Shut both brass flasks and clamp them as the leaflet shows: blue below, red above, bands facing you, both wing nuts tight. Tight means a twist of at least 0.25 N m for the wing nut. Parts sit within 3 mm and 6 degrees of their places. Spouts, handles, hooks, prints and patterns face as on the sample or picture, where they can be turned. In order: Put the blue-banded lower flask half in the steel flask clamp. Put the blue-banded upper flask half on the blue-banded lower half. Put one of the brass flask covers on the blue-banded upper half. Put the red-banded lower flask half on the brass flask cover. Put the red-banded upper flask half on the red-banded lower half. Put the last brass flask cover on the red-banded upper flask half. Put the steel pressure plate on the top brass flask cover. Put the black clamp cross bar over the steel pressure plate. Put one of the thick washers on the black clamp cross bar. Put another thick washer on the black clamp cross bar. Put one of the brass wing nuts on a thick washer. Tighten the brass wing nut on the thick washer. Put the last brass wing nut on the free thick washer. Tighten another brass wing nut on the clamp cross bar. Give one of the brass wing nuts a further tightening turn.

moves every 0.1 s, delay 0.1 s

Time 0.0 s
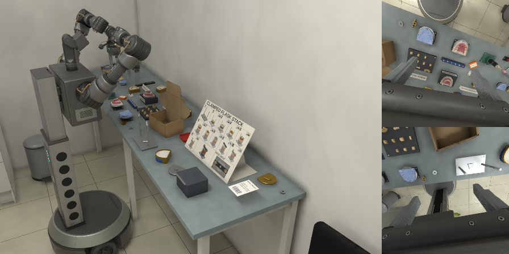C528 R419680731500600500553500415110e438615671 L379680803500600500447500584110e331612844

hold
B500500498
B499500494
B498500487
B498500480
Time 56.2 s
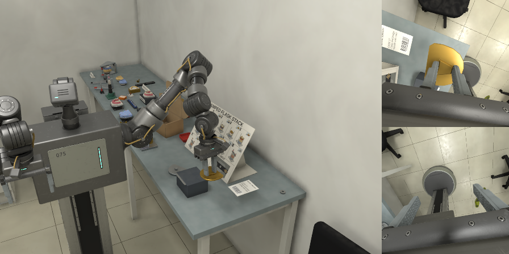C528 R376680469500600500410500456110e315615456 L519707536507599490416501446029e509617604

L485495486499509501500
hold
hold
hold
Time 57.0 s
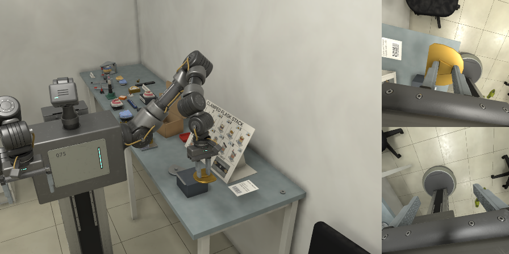C528 R376680469500600500410500456110e314615456 L514706532505599489410500456029e509616600

B481500500
B475500500
B469500500
B463500500
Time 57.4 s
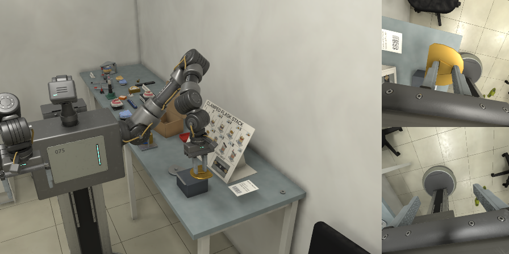C528 R373680477500600500410500456110e311615463 L510706540505599489410499456029e506616606

B457500500
B452500500
B447500501
B443500501
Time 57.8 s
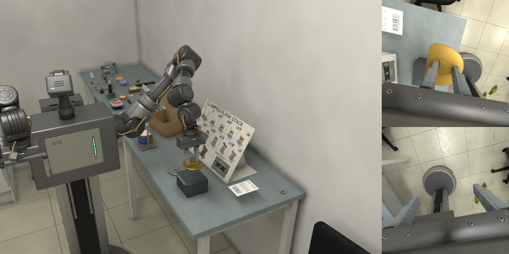C528 R364680493500600500410500456110e303615479 L502706556505599489410500456029e498616622

B439500500
B436500500
B432500500
B428500501
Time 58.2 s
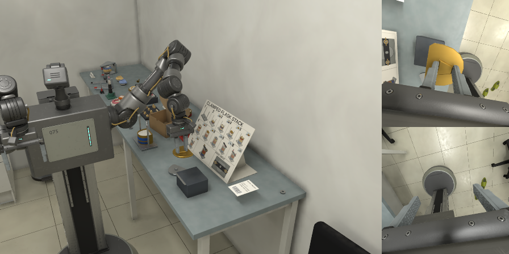C528 R353680517500600500410500456110e292615501 L490706580505599489410500455029e487616645

B427500500
B426500500
B426500500
B424500501
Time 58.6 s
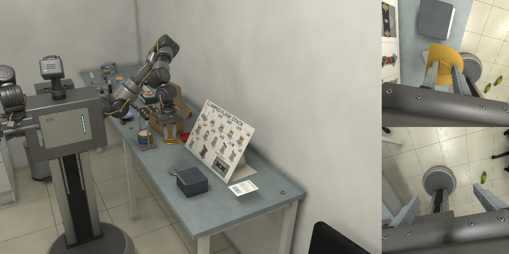C528 R339680545500600500410500456110e279615529 L476706608505599489410500455029e473616672

B425500501
B426500500
B427500500
B429500500
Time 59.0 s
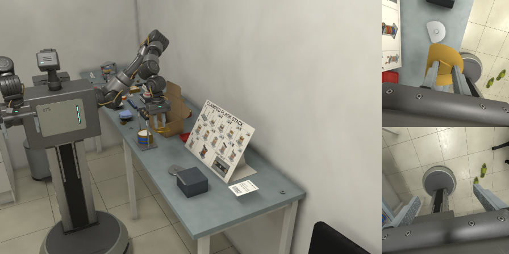C528 R325680574500600500410500456110e265615557 L462706637505599489411499455029e459616701

B431500501
B435500501
B438500500
B443500500
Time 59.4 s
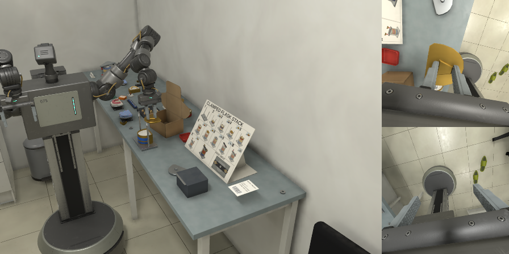C528 R312680600500600500410500455110e252615584 L449706663505599489411500455029e446616728

B447500500
B451500500
B456500500
B462500500
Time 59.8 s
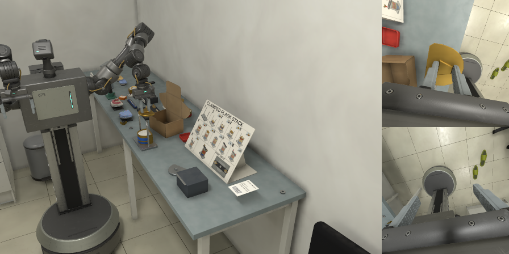C528 R302680619500600500410500455110e242615604 L440706683505599489411500455029e435616748

B468500501
B474500500
B480500500
B487500500
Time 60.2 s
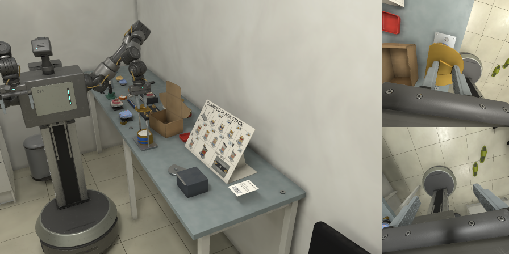C528 R297680631500600500410500455110e235615617 L434706694505599489411499455029e429616761

B493500500
hold
hold
hold
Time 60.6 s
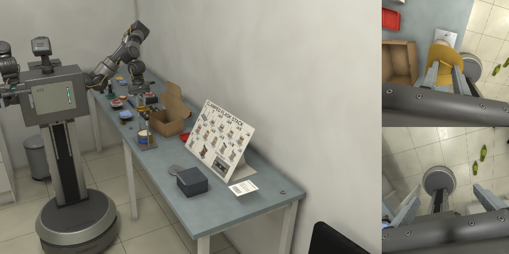C528 R295680633500600500410500455110e234615620 L433706697505599489411499455029e427616765

hold
hold
L499512501
L500527501
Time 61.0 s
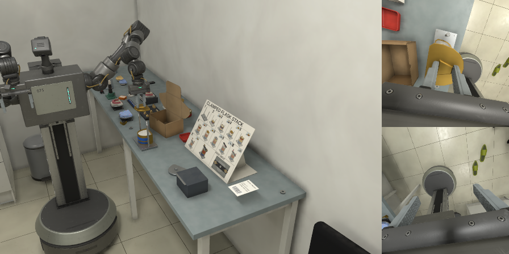C528 R295680633500600500410500455110e234615620 L433706696505599489411500455029e427616764

L501544501
L503552501
L502556501
L501552501
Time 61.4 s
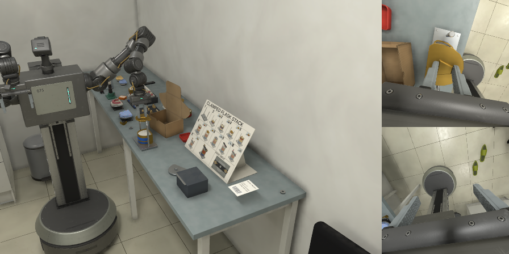C528 R296680633500600500410500455110e234615620 L434725697505599489411500455029e436623759

L500541500
L500528499
L500513499
hold
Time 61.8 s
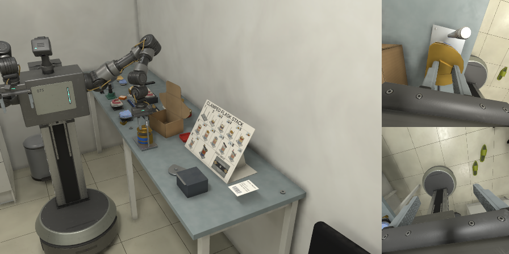C528 R296680633500600500410500455110e234615620 L434741696505599489411500455029e444633752

hold
hold
hold
L500504500
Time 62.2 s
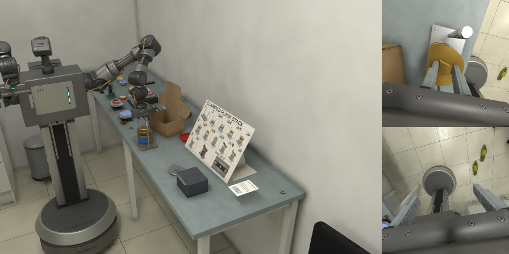C528 R295680633500600500410500455110e234615620 L434741697505599489411500455029e445634751

L500509501
L500511501
L499509500
L499505500
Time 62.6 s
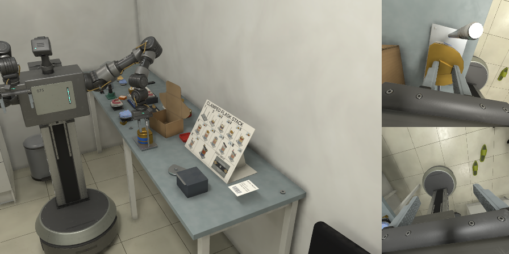C528 R296680633500600500410500455110e234615620 L434745697505599489411500455029e446636750

hold
hold
hold
L500499500
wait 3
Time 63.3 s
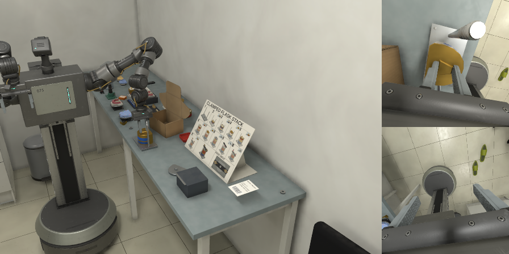C528 R295680633500600500410500455110e234615620 L434745697505599489411500455029e446637749

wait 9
L500500500500500500515
hold
hold
hold
hold
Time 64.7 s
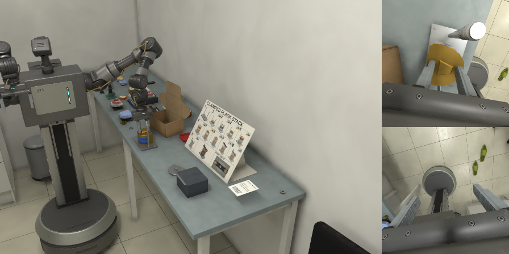C528 R295680633500600500410500455110e234615620 L434745696505599489411500455044e446637749

hold
L499494500
L499484500
L502474506501497500500
L507469518502492500500
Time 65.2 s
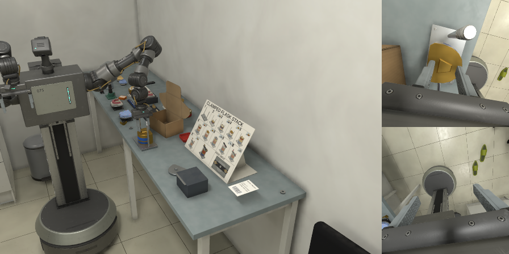C528 R296680633500600500410500455110e234615620 L434741697505599489411500455044e445635750

L512470529502486501540
L515475536502482502540
L517479539503481502540
L517480540503481502532
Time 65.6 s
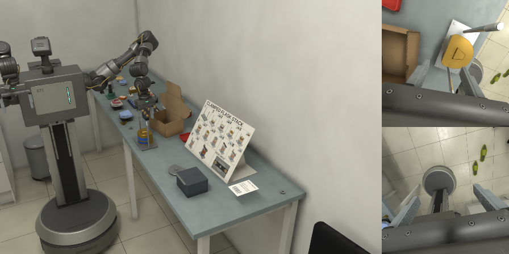C528 R295680633500600500410500455110e234615620 L439730708505600493422499438071e440631766

L517480540503480502500
L516479540503480502500
L516480540503480503500e476490527
L516480540503481503500e476489524
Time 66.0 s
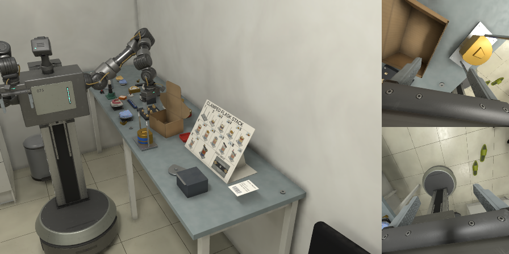C528 R295680633500600500410500455110e234615620 L446722724503600497441500419095e433630782

L515483535502483502500
L512486527502487502500
L508491518501491501500
L503495508501496500500
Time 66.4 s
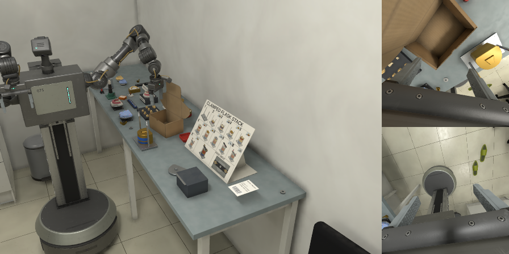C528 R295680633500600500410500455110e234615620 L451715737500600500460500408095e424627790

hold
L500500500
hold
hold
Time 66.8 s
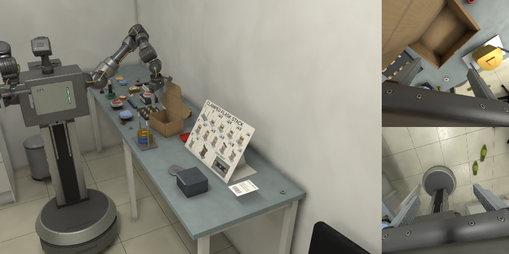C528 R295680633500600500410500455110e234615620 L452714738500600500462500408095e423627791

hold
B498500500
B492500500
B482500500
B472500500
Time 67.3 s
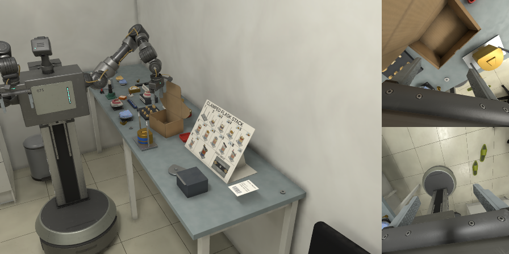C528 R295680634500600500410500455110e233615621 L452715739500600500462501408095e423627792

B462500501
B454500501
B446500501
B441500500
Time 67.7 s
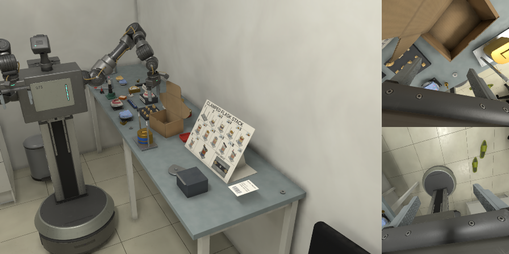C528 R288680647500600500411500455110e227615635 L445715753500600500462500408095e416627806

B436500501
B432500501
B430500501
B430500501
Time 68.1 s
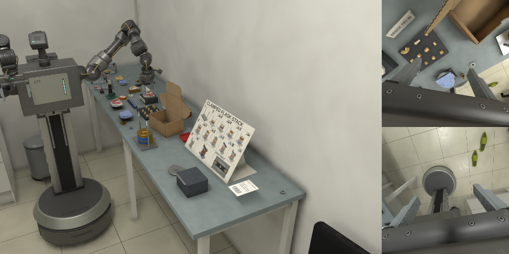C528 R277680671500600500411500455110e215615658 L433715777500600500462500407095e404627830

B431500501
B434500501
B439500501
B444500501
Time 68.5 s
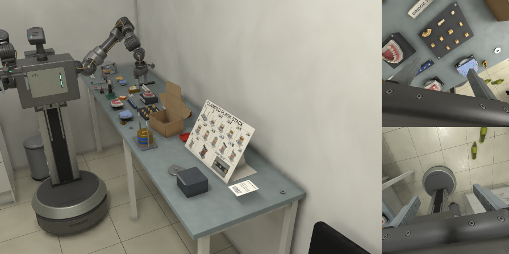C528 R263680698500600500411500455110e202615684 L419714804500600500462500407095e391627856

B452500500
B459500500
B468500500
B478500500
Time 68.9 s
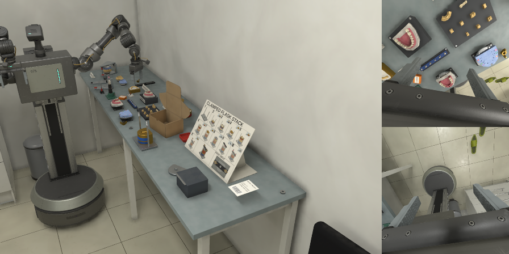C528 R254679717500600500411500455110e192615703 L410714823500600500462500407095e381627875

B488500500
hold
hold
B499500500
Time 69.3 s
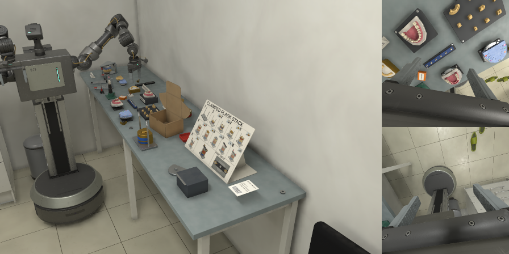C528 R251680723500600500411500455110e190615709 L407714829500600500463500407095e378627881

B497500500
B496500500
B496500500
B495500500
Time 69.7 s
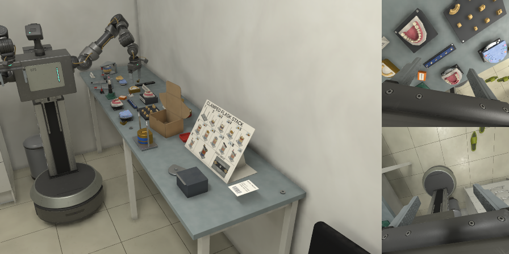C528 R251680723500600500411500455110e189615709 L407714829500600500463500407095e378627882

B493500500
B492500500
B492500500
B492500500
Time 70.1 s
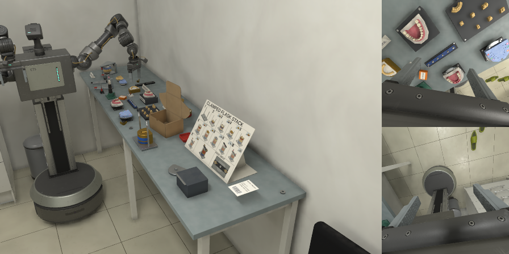C528 R250680725500600500411500455110e188615712 L405715831500600500463500407095e376627884

B491500500
B490500500
B490500500
B490500500
